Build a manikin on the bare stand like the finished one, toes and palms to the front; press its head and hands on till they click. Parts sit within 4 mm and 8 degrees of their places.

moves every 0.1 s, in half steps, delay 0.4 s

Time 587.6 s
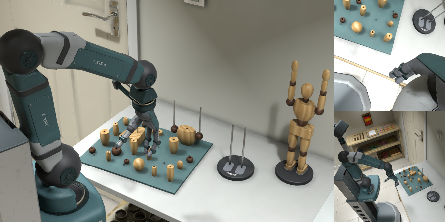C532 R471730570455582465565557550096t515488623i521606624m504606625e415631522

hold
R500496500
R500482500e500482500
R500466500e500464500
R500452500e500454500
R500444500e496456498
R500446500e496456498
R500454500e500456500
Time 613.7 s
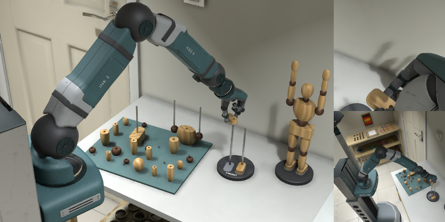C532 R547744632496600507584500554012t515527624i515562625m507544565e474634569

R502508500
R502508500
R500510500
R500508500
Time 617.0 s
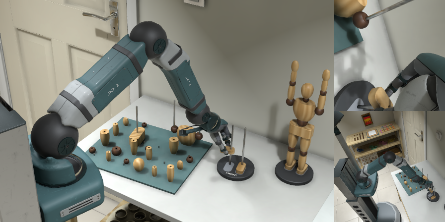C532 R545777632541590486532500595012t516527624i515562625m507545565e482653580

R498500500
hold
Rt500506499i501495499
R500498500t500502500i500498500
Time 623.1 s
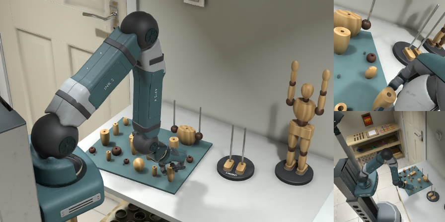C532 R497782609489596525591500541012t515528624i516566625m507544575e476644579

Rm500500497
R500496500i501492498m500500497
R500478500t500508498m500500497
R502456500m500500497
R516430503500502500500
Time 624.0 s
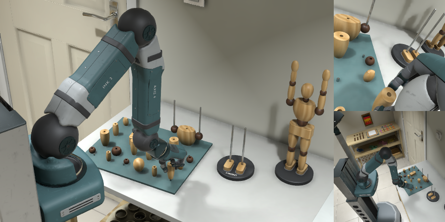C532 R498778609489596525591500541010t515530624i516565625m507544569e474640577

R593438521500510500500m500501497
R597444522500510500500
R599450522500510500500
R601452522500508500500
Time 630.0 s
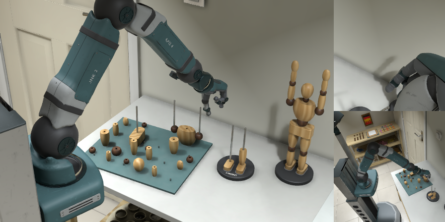C532 R531735631507599509575489565025t515519624i516574626m506544574e463623563

R429528517491466483500
R431530517491466483500
R431530517491466483500
R431530515491466483500
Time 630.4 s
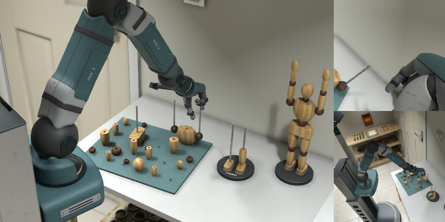C532 R517740634518598504556486582025t515519624i516574626m506544574e459623566

R431532515491466481500
R433532515493468481500
R433534515493468481500
R431534513493468481500
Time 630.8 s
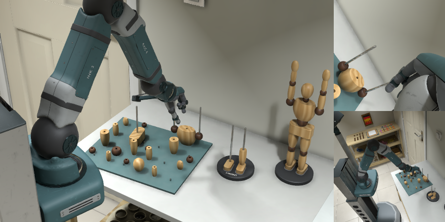C532 R503746637529596503533487594025t515519624i516574626m506544574e455623570

R431536513493466481500
R431536513495466482500
R433538513495468482500
R435540511495468482500
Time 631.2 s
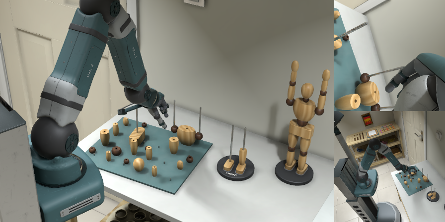C532 R490753640541591507508489599025t515519624i516574626m506544574e453626575

R435544511498468480500
R437550511498468480500
R447552508497474484500
R459550507499480490500
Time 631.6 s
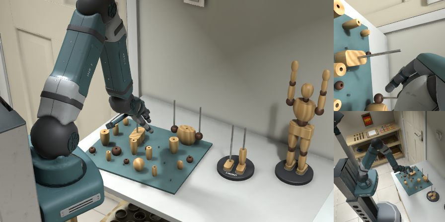C532 R477760643551585514483494598025t515519624i516574626m506544574e449630583

R476532504500490494500
R490512501500496498500
hold
hold
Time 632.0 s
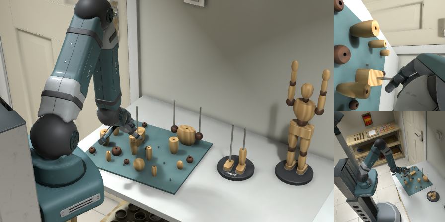C532 R466770645557578524463499593025t515519624i516574626m506544574e446638593

R498520500t500505500i500495500
R498540498
R500546498t500505500i500495500
R500538500t500505500i500495500
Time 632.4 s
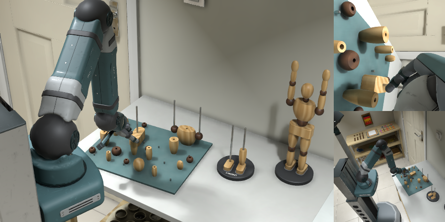C532 R464773645558577526460500591025t515519624i516574626m506544574e445642596

R500522500t500504500i500495500
Rt500504500i500494500
Rt500505500i500494500
Rt500501500i500498500
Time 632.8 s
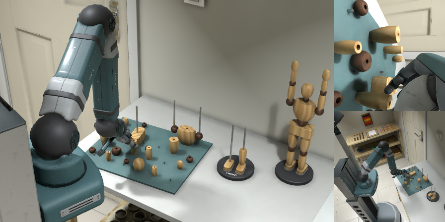C532 R464780645558577525460500591017t515524624i516569626m506544574e446648600

Rt500505498i500495498m500500499
Rt501509497i501491497m500500497
hold
Rt500510498i501491498m500500497
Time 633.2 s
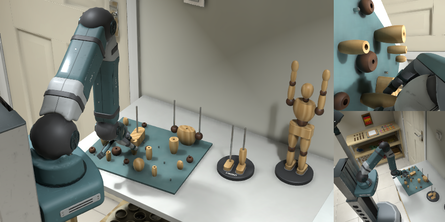C532 R464782645558577526460500591012t515528625i516565626m506544574e447651602

R500496500t500509498m500500497
R500480500m500500497
R504458498m500500497
R524440496500506500500
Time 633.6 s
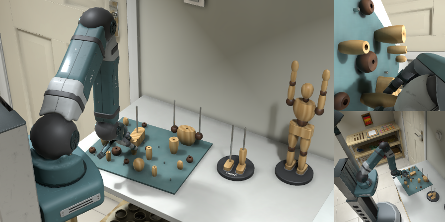C532 R464782645558577526460500591010t516529624i515564625m506544571e447651602

R549432492500512500500m500500497
R571434487500518500500
R585440487500520500500m500500497
R593448485500522500500
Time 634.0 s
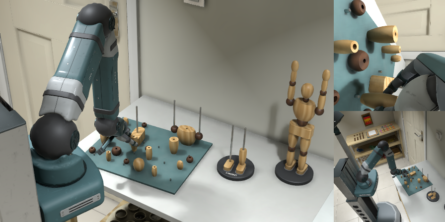C532 R465776645558577525460500592010t515529624i515564626m506544568e446647599

R598452483500522500500
R600454482500522500500m500501498
R600456482500520500500
R600458484500520500500
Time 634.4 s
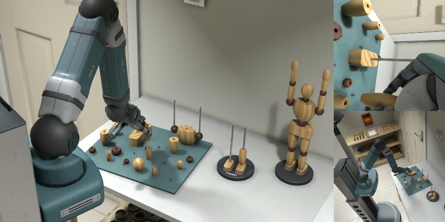C532 R479763643560578518472500596010t515529624i515564626m506544565e450635589

R602458484500520500500
R602458482500520498500
R600458482500518498500
R600458482498518500500
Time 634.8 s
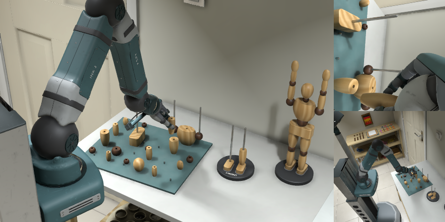C532 R499754639562578509486500599011t515529624i515564626m506545562e455630579

R600458482498518500500
R602460482500516498500
R600462482500516498500
R590468483500514500500
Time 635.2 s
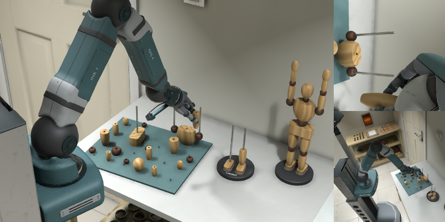C532 R519746635563578500500500600011t515529624i515564626m506545562e460627572

R573476486500512500500
R543494489
R516508495
R502510498
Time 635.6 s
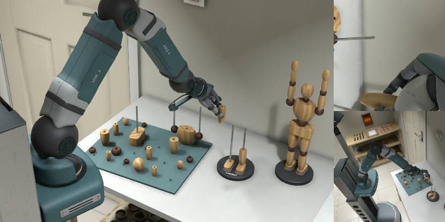C532 R540738632563578493512500599011t515529624i515564626m506545562e464627568

hold
hold
hold
R498504502
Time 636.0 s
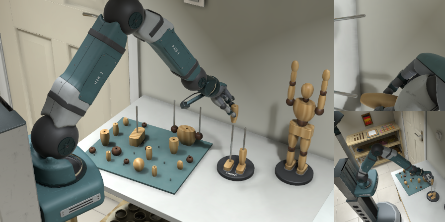C532 R547737630562578490516500599011t515529624i515564626m506545562e468628567

R498508502
R498510502
R500512500
R502510500
R506508502
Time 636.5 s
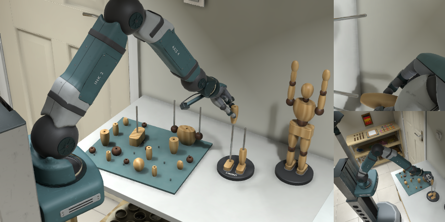C532 R547737630562578490516500599011t515529624i515564626m506545562e468629567

R504508502
R500512500
hold
R498504500
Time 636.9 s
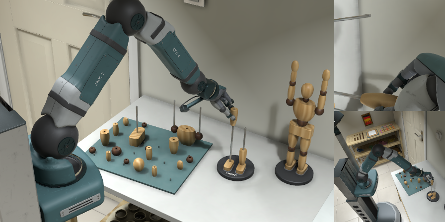C532 R547740630562578490515500599011t515529624i515564626m506545562e469630568

hold
hold
R500522500
R500546498
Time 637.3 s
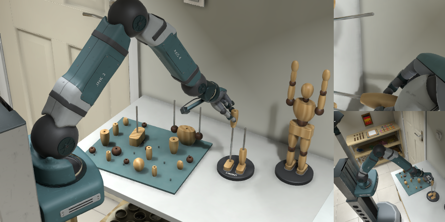C532 R547742630562578490515500599011t515529624i515564626m506545562e470631569

R500566498
R500576498t500508498i502490497
R498580500
R500582500
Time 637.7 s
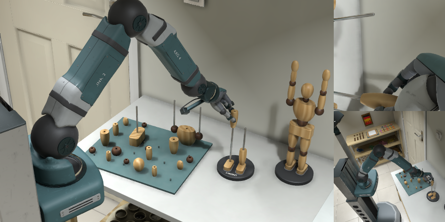C532 R547743630562578490515500599011t515529624i515564626m506545562e471632569

R500580500
R498578500
R498566500
R498548500
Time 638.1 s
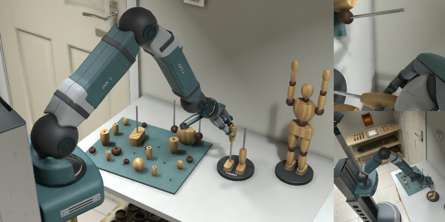C532 R547758630562578490516500599011t515529624i516564626m506545562e477641575

R500526500
hold
hold
hold
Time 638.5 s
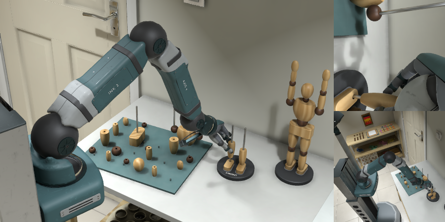C532 R547774630562578490516500599011t515529624i516564625m506545562e482652580

R500498500t500507499i501493498
R500496500t500502500i500498500
R500492500t500499500i500501500
R496488500502500500500t500497500i500503500
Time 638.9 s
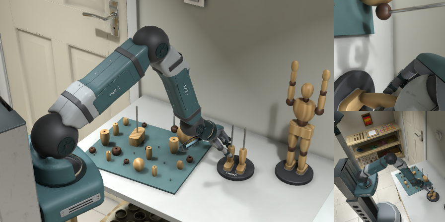C532 R547777630562578490515500599011t515528624i516563625m506545562e483655580

R472486502508504507500t500495500i500505500
R441484507515510515500t500491500i500510500m500499505
R419486512523514520500t501494500i500508500m500498507
R407490511524516524500i500504500m500499508
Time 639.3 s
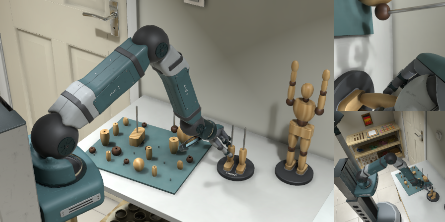C532 R547776630562578490515500599013t515527625i516565626m506545562e483654580

R401494512524516526500m500500506
R399494514526514528500m500500505
R399496514524514528500
R399494512524514530500
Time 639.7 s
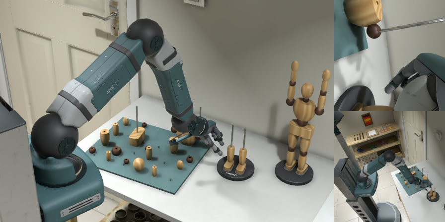C532 R536774632555583495522492597024t515520625i516573626m506544567e479649581

R397494512524514530500
R395494514522512530500
R395496514522512532500
R395496514521512534500
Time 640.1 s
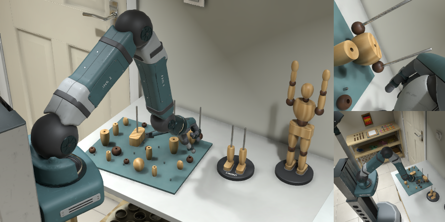C532 R515773635538592506534480592025t515519625i516574626m506543573e472644584

R395498514519510534500
R392498516517508533500
R392498516517508535500
R392498516515508537500
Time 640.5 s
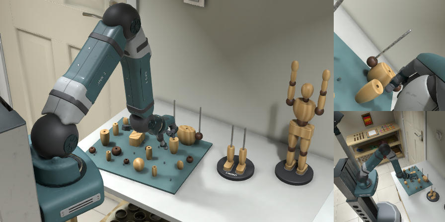C532 R493772637519596519548475584025t515519625i516574626m506543574e463641587

R391498514515508537500
R390498516513506537500
R390498516511506539500
R390502516509506539500
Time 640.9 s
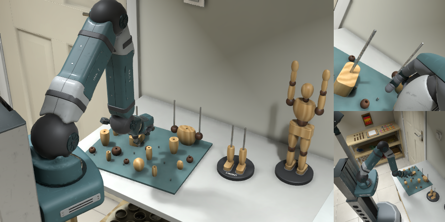C532 R471771641497595531559477577025t515519625i516574626m506543574e454641591

R397520514507504537500
R407540513506504533500
R439562509504502522500
R470568504
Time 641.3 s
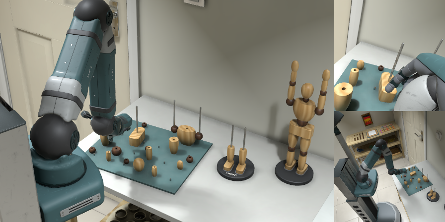C532 R448770644474588541568487572025t515519625i516574626m506543574e444642596

R490548499
hold
R500502500500500500500
hold
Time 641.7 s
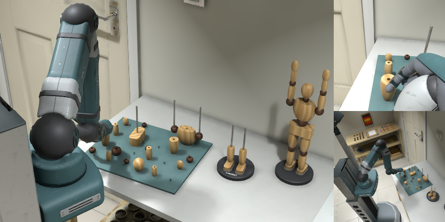C532 R430778647457578545572499570025t515519625i516574626m506543574e434651604

R500502500t500506500i500494500
R500512500
R500522502i500494500
R502526502t499505500i499494500
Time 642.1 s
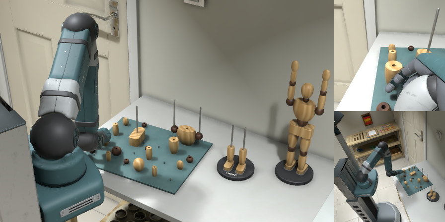C532 R429784647456577545572500570025t515519625i516574626m506543574e434657607

R500522500t500504500i500494500
R500512500t500505500i500493500
Rt500505500i501493500
Rt500503499i500495498
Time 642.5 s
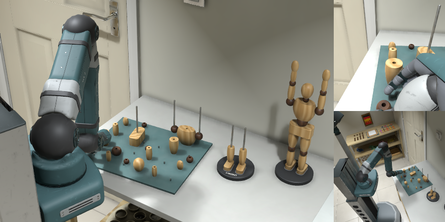C532 R429786647456577545572500570017t516524625i516568626m506543574e434660608

Rt500506498i501492497m500500498
R500502498t500508498i501491497m500500497
Rt500510498m500500497
Rm500500497
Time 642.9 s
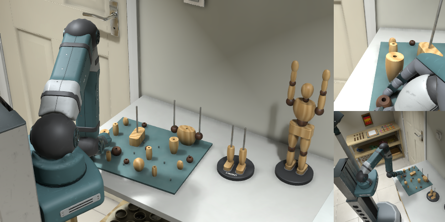C532 R429789648456577545572500570011t515528625i515563627m506543574e434663610

Rt500508498m500500497
R500500500
R500492500t500508498i501491497m500500497
R506484498500502500500
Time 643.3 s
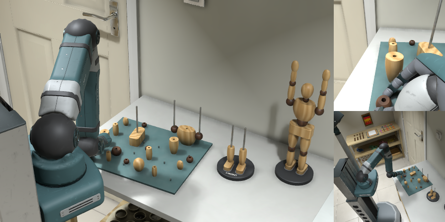C532 R429789647456577545572500570010t515528625i515562626m507543571e434663610

R533470494500508500500m500500497
R565460489500516500500
R589454485500522500500m500500497
R600452482500526500500
R606452480500528500500
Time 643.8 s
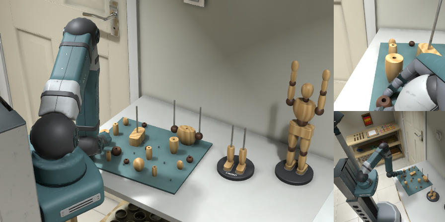C532 R429788647456578545572500570010t515528625i515562625m507544567e434661609

R606452480500528500500m500501499
R606454480500526500500
R606454480500526500500
R606454480500524498500
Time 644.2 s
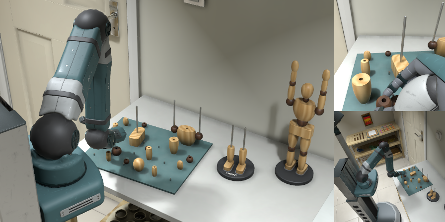C532 R445779645463577551581500559010t515528625i515562625m507544564e444652603

R606454480500524498500
R608454480500524500500
R608454480500524500500
R608454478500522500500
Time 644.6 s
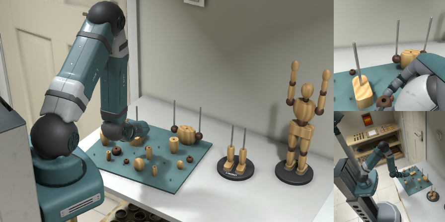C532 R467769641473577557591500542011t515528625i515562625m507545563e455642593

R608456478498522500500
R610456478500522500500
R610458478500520498500
R612458479500520498500
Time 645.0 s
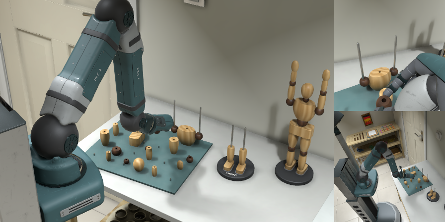C532 R489759637483577561597500526011t515528625i515562625m507545563e461634581

R612460479500520500500
R612464477500518500500
R612468477500518500500
R612476479500516498500
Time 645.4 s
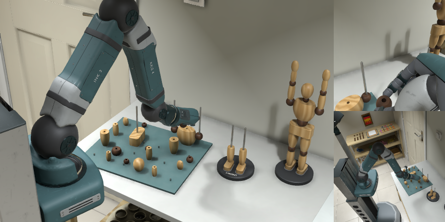C532 R511750633493577563599500511011t515528625i515562625m507545563e465629572

R612486479500516498500
R606500478500514500500
R592508479500512500500
R557514486
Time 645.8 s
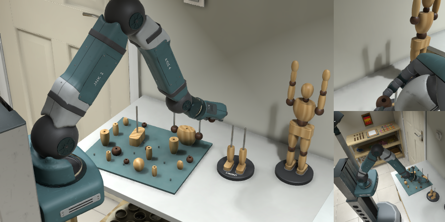C532 R534743629501577563600501498011t515528625i515562625m507545563e469628565

R523516492
R504512496
R500504496500500500500
R500500498
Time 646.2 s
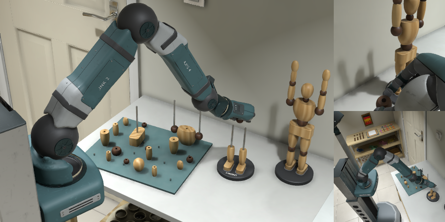C532 R555742626507577563599500488011t515528625i515562625m507545563e477634564

hold
hold
R500504500
R500506502
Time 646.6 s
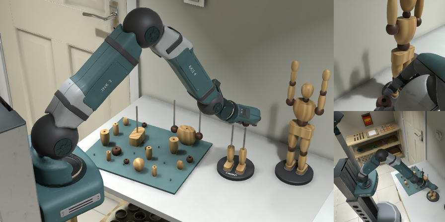C532 R558744625508578563599500487011t515528625i515562625m507545563e479636564

R500510502
R500512500
R500510500
R502508500
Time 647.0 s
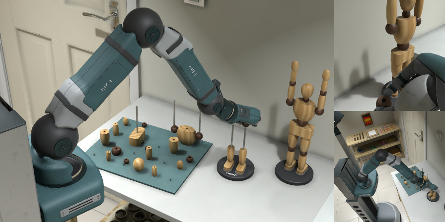C532 R558745625508578562599500487011t515528625i515562625m507545563e479636564

R502508500
R500512500
R500508500
hold
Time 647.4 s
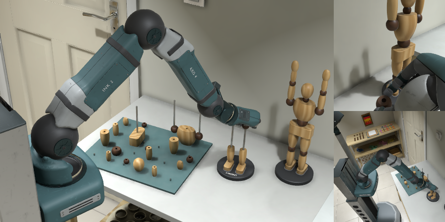C532 R558747625508578563599500487011t515528625i515562625m507545563e480637565

hold
R500516498
R500534500
R500552500
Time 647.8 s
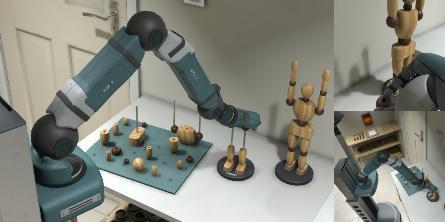C532 R558748625508578563599500487011t515528625i515562625m507545563e481638565

R500560500
R500562498
R500560498
R500550500
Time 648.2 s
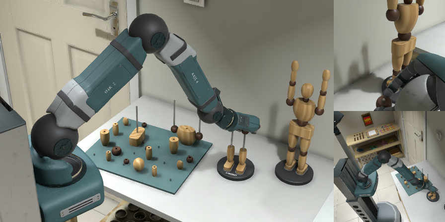C532 R558753625508578562599500487011t515528625i515562625m507545563e483641566

R500536500
R500518500
R500506498
hold
